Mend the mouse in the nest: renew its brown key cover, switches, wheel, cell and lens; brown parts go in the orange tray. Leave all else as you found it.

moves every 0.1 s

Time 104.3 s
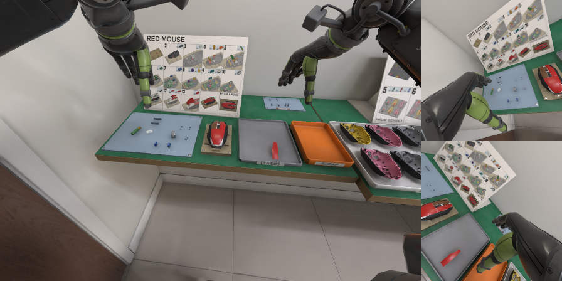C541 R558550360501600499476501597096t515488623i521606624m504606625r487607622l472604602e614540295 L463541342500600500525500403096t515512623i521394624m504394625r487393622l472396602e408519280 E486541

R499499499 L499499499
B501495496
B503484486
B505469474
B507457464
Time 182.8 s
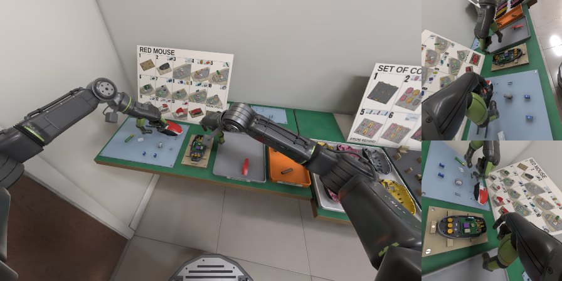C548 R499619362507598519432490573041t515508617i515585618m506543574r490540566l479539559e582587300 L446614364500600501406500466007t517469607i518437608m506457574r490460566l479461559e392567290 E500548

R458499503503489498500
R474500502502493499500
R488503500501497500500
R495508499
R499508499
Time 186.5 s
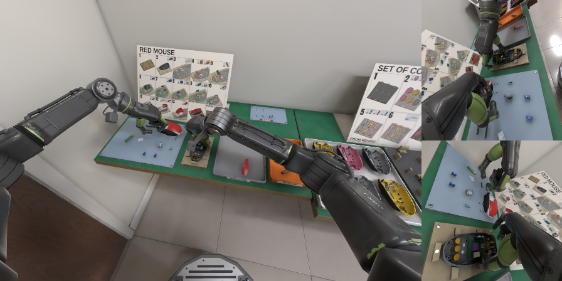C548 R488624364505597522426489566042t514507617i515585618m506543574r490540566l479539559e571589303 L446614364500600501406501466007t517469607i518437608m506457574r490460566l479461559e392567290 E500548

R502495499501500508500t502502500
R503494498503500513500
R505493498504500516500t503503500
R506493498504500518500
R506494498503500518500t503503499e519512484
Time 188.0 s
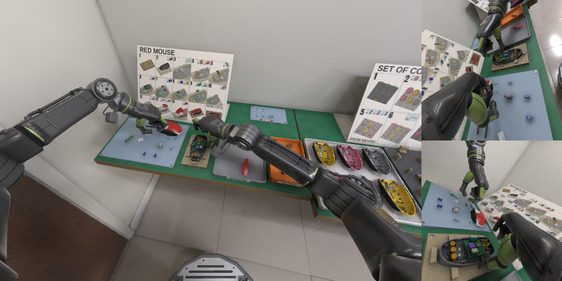C548 R490620363462587531439452563034t515509617i516574609m506543574r490540566l479539559e586600290 L446614364500600501406501466007t517469607i518437608m506457574r490460566l479461559e392567291 E500548

R504490500498496496500i501494497
R502492500497492493500i501494499
R501496500495488491500
R500499501494486490500i501495500
R500500501494486490500i501496500
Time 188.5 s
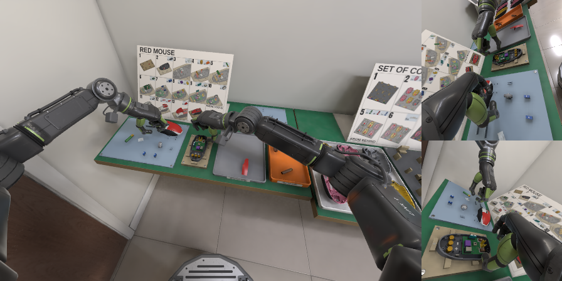C548 R491618363471594517422466553032t515508617i518566607m506543574r490540566l479539559e587587298 L446614364500600501406501466007t517469607i518437608m506457574r490460566l479461559e392567290 E500548

R499501500494486490500t500505498i500499500
R499501500494485490500t501516495i501493497m500500498r500501498l500500499
R498502500495485490500t501509490i500498500m500501500r500501500l500499500
R498502501495486490500t501509491i500499501r500500501
R499503500494486489500t501504494m500500501r500500501l500500501
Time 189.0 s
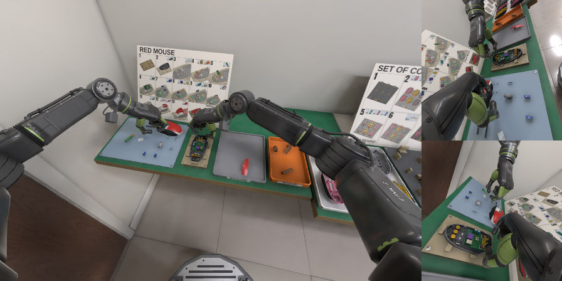C548 R491620364487599501406487533018t516520608i518563607m506544574r490540566l479539559e577579306 L446614364500600501406501466007t517469607i518437608m506457574r490460566l479461559e392567290 E500548

R499503500494486490500t501506498
R498505499496489492500t500507499i500498499
R498505498497493494500t501510497i502489495m500500498r500500498l500500498
R500503498t501503500i499500500m499500500r500499500l501500500
R501500499500499499500t501501500i500500501
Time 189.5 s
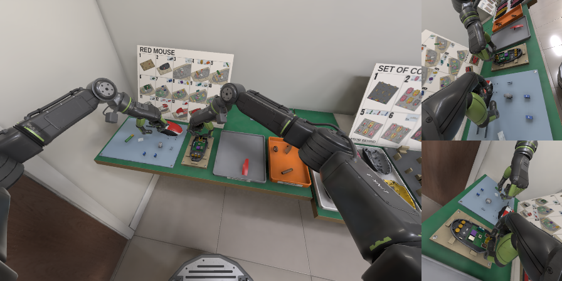C548 R491622363498600494402500519006t518530605i519558606m506543573r490540565l479539559e567575309 L446614364500600501406501466007t517469607i518437608m506457574r490460566l479461559e392567290 E500548

Rt500500501i499506503m500500501r500500501l500500501
hold
hold
hold
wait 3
R501502499
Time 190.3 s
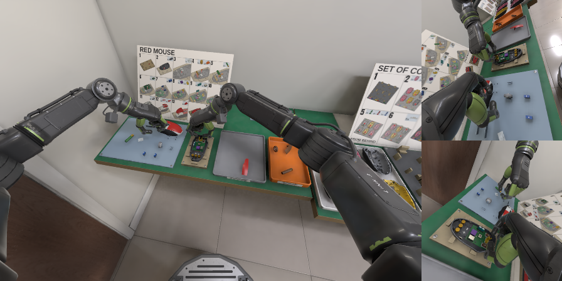C548 R491622363499600494402500519007t518531606i518563608m506543574r490540566l479539560e567575310 L446614364500600501406501466007t517469607i518437608m506457574r490460566l479461559e392567290 E500548

R501506500
R501507500
R501505499
R501503498
hold
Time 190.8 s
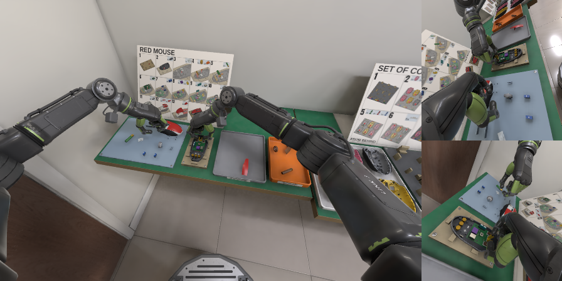C548 R491625363499600494402500519007t518531606i518563608m506543574r490540566l479539560e566576309 L446614364500600501406501466007t517469607i518437608m506457574r490460566l479461559e392567290 E500548

R501499499
hold
Rt500505501i500495500
hold
Rt500504500i501495500
Rt500500499i500499500
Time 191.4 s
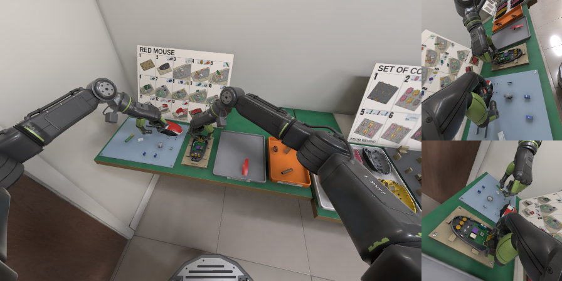C548 R491625363499600494402500519002t518534607i518559609m506543574r490540566l479539560e566576309 L446614364500600501406501466007t517469607i518437608m506457574r490460566l479461559e392567290 E500548

Rt500500498i500497498m500500499r500500499l500500499
Rt501502498i501495497m500500497r500500497l501500497
Rt500503498i501496497
Rt500504498i501496498m500500497r500500497
Rm500500497r500500497l501500497
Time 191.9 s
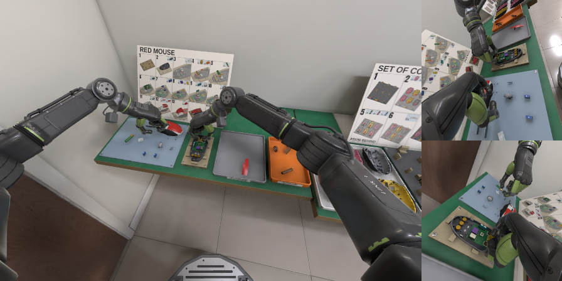C548 R491625363499600494402500519002t518534606i519558607m506543571r490540563l479539557e566576309 L446614364500600501406501466007t517469607i518437608m506457574r490460566l479461559e392567290 E500548

Rt500504499m500500497
Ri501495498m500500497r500500497
R501498499m500500497r500500497l500500498
R501495499
R501491499m500500497r500501497l500501498
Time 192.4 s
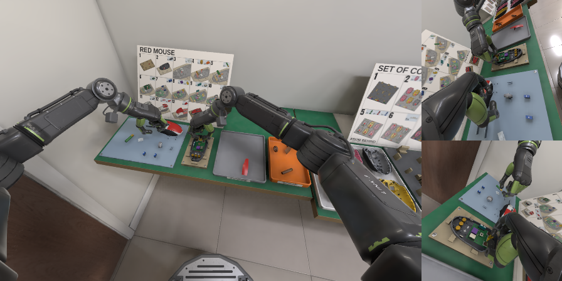C548 R491624363499600494402500519001t518534606i519558608m506543566r491540559l479539553e566576309 L446614364500600501406501466007t517469607i518437608m506457574r490460566l479461559e392567290 E500548

R502487499
R503484499
R507487499500502500500m500501498r499501499l500501499
R512493498500505501500e514496499
R524497497500510501500
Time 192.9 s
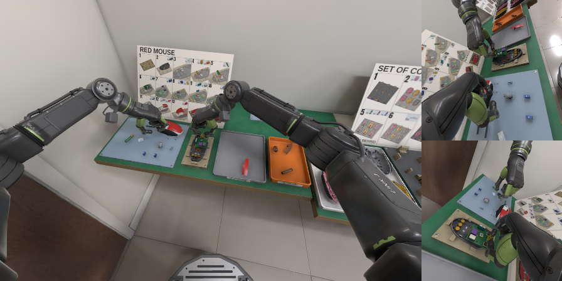C548 R494619363498600494403499524002t518534606i519558608m506544563r490541557l479541552e570574309 L446614364500600501406501466007t517469607i518437608m506457574r490460566l479461559e392567290 E500548

R537498497501515501500m500501499r500501499l500501499
R543498496501518502500
R543498496500518502500
R542498497500518501500
R540499497500517501500e534497482
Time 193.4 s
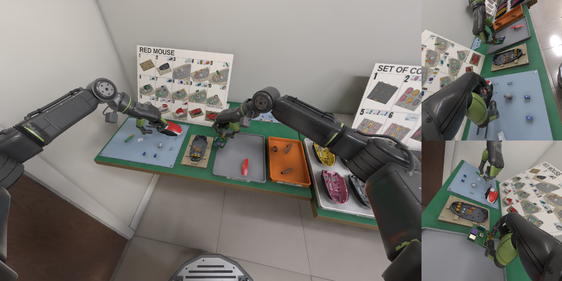C548 R516619362494600497416497554002t518534606i519558608m506545562r490542556l478542551e592575301 L446614364500600501406501466007t517469607i518437608m506457574r490460566l479461559e392567290 E500548

R532500497500514501500
R522501498500510501500
R515505499500506500500
R511509499500504500500
R508515499500503500500
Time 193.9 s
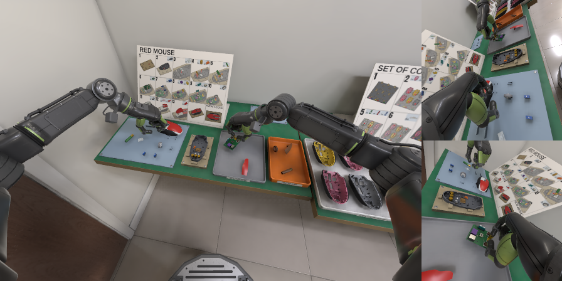C548 R526622362493600498425496566002t518534606i519558608m506545562r490542556l478542551e602575295 L446614364500600501406501466007t517469607i518437608m506457574r490460566l479461559e392567290 E500548

R504517499
R502511498
R500503499
R500499499
hold
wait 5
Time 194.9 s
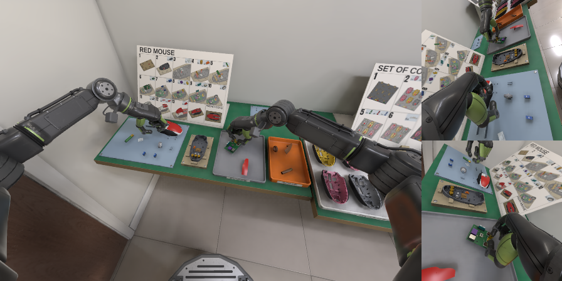C548 R526626362493600498425496566002t518534606i519558608m506545562r490542556l478542551e602577294 L446614364500600501406501466007t517469607i518437608m506457574r490460566l479461559e392567290 E500548

R500502499500501501500
R500506499499501501500
R500507499499501501500
R500505499
hold
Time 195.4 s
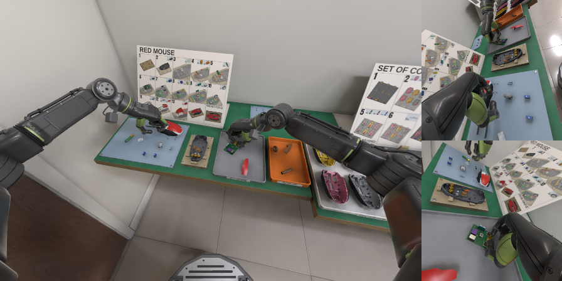C548 R526629362491600497426496567002t518534606i519558608m506545562r490542556l478542551e602579293 L446614364500600501406500466007t517469607i518437608m506457574r490460566l479461559e392567290 E500548

hold
hold
Rt501502499i500498499
Rt499500500i500499500
Rt500498500i500502500
Rt500495501i500504500
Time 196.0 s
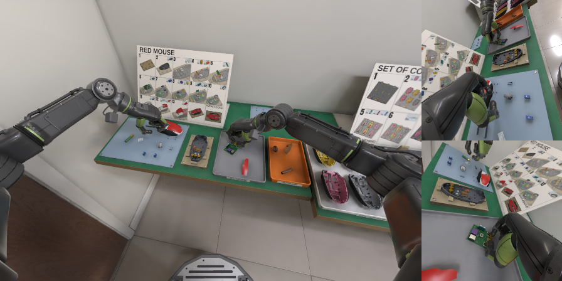C548 R526629362491600497426495567003t518533606i519558608m506545562r490542556l478542551e602579293 L446614364500600501406500466007t517469607i518437608m506457574r490460566l479461559e392567290 E500548

R500499499
Rt500498500i499504500m500499502r500499502l500499501
Rt500501500m500499506r500497503
Rr500499506l501498505
Rm500500506r500499504l500499504
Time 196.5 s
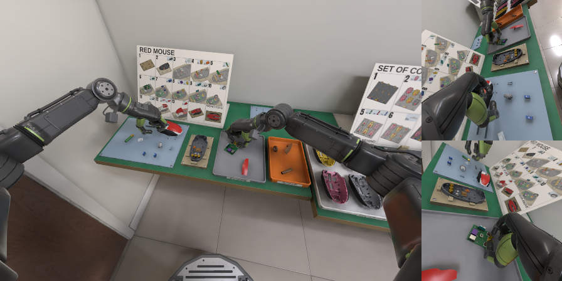C548 R526629362491600497426495567008t518530607i518563608m506544567r490540559l478540552e602579293 L446614364500600501406501466007t517469607i518437608m506457574r490460566l479461559e392567290 E500548

Rm500500506r500500503l501498504
Rr500500502l501498503
Rm500499504r500500502l501499503
Rr500500502
R500496499m500500501r500500502
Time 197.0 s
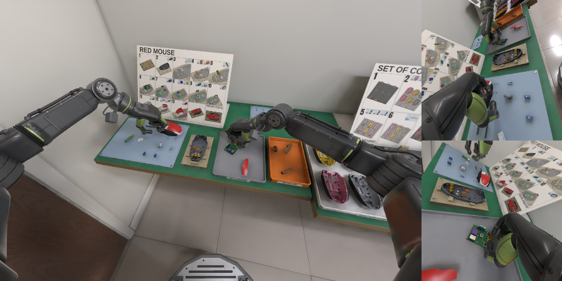C548 R526629362491600497426495567007t518531607i518563608m506543574r490540564l479538558e602579293 L446614364500600501406501466007t517469607i518437608m506457574r490460566l479461559e392567290 E500548

R500490499r500500502l500500501
R500489499502499497500
R500493498503498493500l500501501
R499497497503497491500
R499498497503498493500
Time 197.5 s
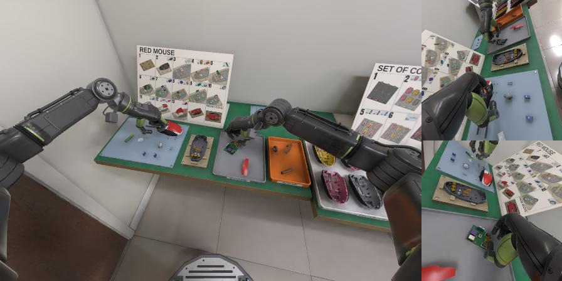C548 R526626361501600501424500565008t518531607i518563608m506544574r490540566l479539559e601576295 L446614364500600501406500466007t517469607i518437608m506457574r490460566l479461559e392567290 E500548

R499499498502498496500
hold
R501499499500500499500
hold
hold
Rt499505500i500495500
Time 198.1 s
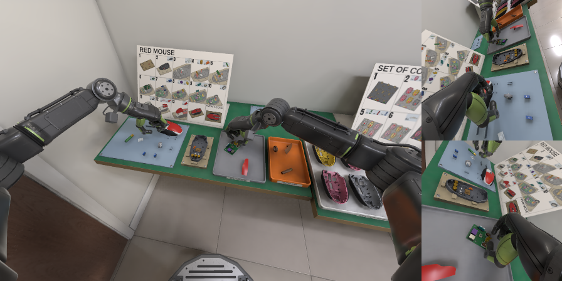C548 R526626361504600502423502564008t518531607i518563608m506544574r490540566l479539559e600575295 L446614364500600501406501466007t517469607i518437608m506457574r490460566l479461559e392567290 E500548

hold
Ri501495500
Ri500496500
Ri500497500
Rt501497499i500499499
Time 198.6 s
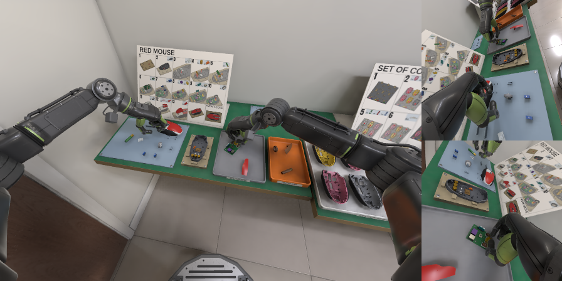C548 R526626361504600502423502564000t517536607i518557608m507544574r490540566l479539559e600575295 L446614364500600501406501466007t517469607i518437608m506457574r490460566l479461559e392567290 E500548

Rt501500498i501497498m500500499
Rt500502500i500499500m500500501
Rt500502499i500497499m499500500
Rt500504498i500496498m500500498r500501498l500500498
Rt500501500i500501500m499500500r500500501l500499500
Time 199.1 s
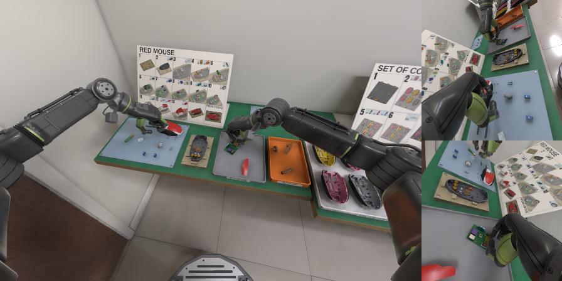C548 R526626361504600502423502564000t518538605i519553606m506543573r490540565l479539559e600575295 L446614364500600501406501466007t517469607i518437608m506457574r490460566l479461559e392567290 E500548

Rt500501500i500499500m500500501r499500500
Rt500500502i500503502r500500501l500500501
Rt500500501i500502501
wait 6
R500499499
hold
hold
R500502499500500501500
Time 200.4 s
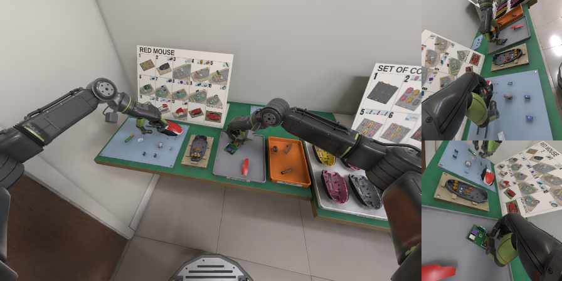C548 R526626361504600502423501564000t518538606i519556608m506544574r490540566l479539559e600576295 L446614364500600501406501466007t517469607i518437608m506457574r490460566l479461559e392567290 E500548

R501505499
R502506498499499501500
R502505498
R502505498
R502507498500500499500i499500501
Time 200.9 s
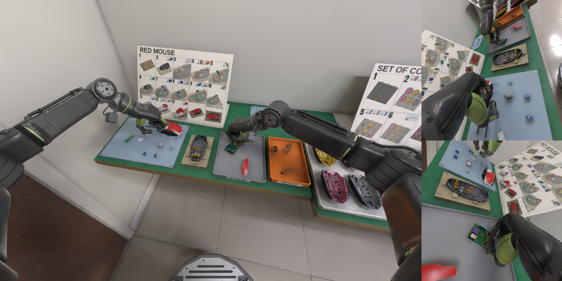C548 R526628361502600502423500564000t518538606i519556607m506544574r490540566l479539559e601577295 L446614364500600501406501466007t517469607i518437608m506457574r490460566l479461559e392567291 E500548

R503509498
R503511498t500501500i500499500
R504513498t501504499i501497499m500500498r500500498l500500498
R504514498t501507498i501494498m500500497r500500497l501500497
R505516497t501507498m500500497
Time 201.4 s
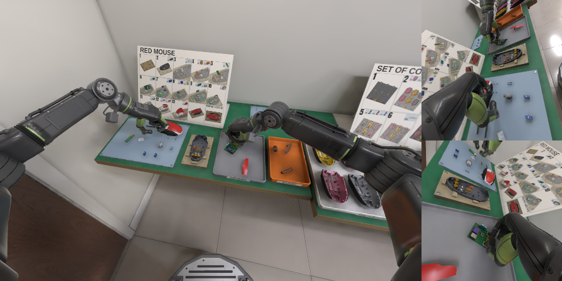C548 R527629362502600503423500563000t518541603i520553604m506544572r490540563l479539557e601577296 L446614365500600501406501466007t517469607i518437608m506457574r490460566l479461559e392568291 E500548

R504517497m500500497r500500497l501501497
R505518496t501503500m500500497r500500497e500503499
R505520496m500500497l500500498
Rm500500497r500500497l500500498
hold
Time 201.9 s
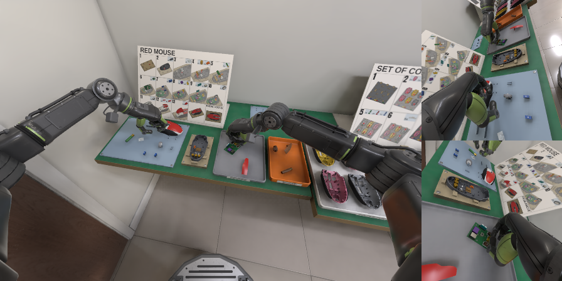C548 R527629363501600503423499563000t518542602i520553603m506544568r491540560l479540554e601577296 L446614365500600501406501466007t517469607i518437608m506457574r490460566l479461559e393568292 E500548

Rm500500497r500501497l500501498
hold
R505519496m500500497l500501498
Rm500501497r499501499
R505518496m500500498
R504513496t501500502i500500503m500500501r499500501l500500501
R503508497t500494504i499505504m500497504l501499505
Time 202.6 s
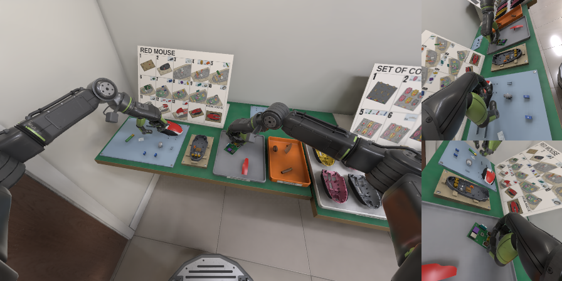C548 R527629362502600503423499563000t518542602i520553603m506544564r490541557l478541552e601577296 L446614365500600501406501466007t517469607i518437608m506457574r490460566l479461559e393568292 E500548

R502503497t500490504i498509504m500499507r500499506l500499504
R500497497t500489505i498510505m500500506l501498506
R500491497t500489504i498510505m500501505
R499487499500501500500t500492503i498507504r500500502
R499486499500506501500t500498500i500501500m500501504r500500502l500500502
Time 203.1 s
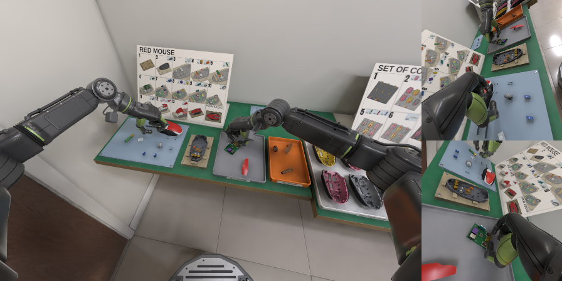C548 R526626361503600501423501564009t517530607i517564609m506543572r490540563l479539558e601575295 L446614364500600501406500466007t517469607i518437608m506457574r490460566l479461559e392567290 E500548

R499490499499511501500t500501500i500498499r500500502
R500494500498515502500r500500502
R499497500498517502500t500502500
R499498500497518502500r500500501
R499498500497518503500
